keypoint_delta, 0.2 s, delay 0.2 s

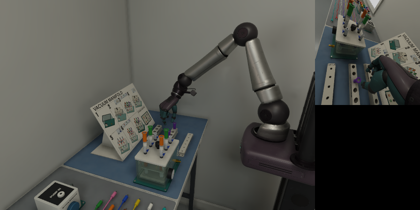R 53 507 971, 0 100 0, -84 0 -55, 18, tips 15 24 124, 15 70 126, 6 44 74, -10 40 66, -21 39 60. Base. Camera 643, 0 39 92, 100 1 0

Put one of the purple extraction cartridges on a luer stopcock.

R501568505496500499504501504t500500500i500500500m500500500r500500499l499500500 B500500500
